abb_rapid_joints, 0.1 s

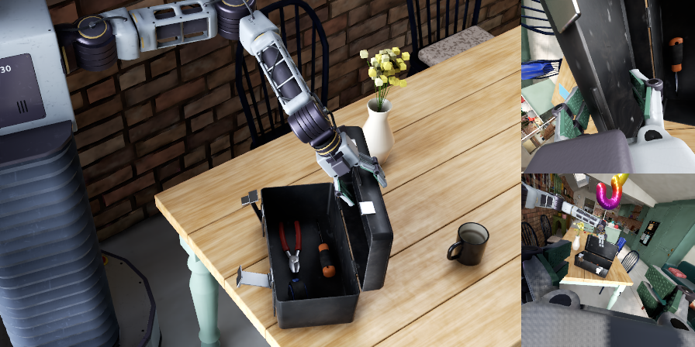R joints 27 23 -2 114 -73 82 -43, 507 -97 502, 1 100 -7, 100 0 3, 112. L joints 75 95 -82 94 57 -68 -8, 503 770 282, 27 52 -81, -19 -80 -58, 78. Torso joints 407. Camera 1695 103 1621, -68 23 -69, 34 94 -2
T_ROB_R: MoveAbsJ [26.9,22.7,-2.0,113.6,-72.6,82.2,-43.2], vmax, fine, tool0;
T_ROB_R: g_MoveTo 111.9;
T_ROB_L: MoveAbsJ [74.7,95.1,-82.3,94.2,56.6,-67.6,-7.6], vmax, fine, tool0;
T_ROB_L: g_MoveTo 78.0;
Set_torso [407.2];

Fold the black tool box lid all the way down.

T_ROB_L: MoveAbsJ [74.6,96.7,-81.0,101.3,56.0,-71.9,-3.8], vmax, fine, tool0;
T_ROB_L: g_MoveTo 77.6;
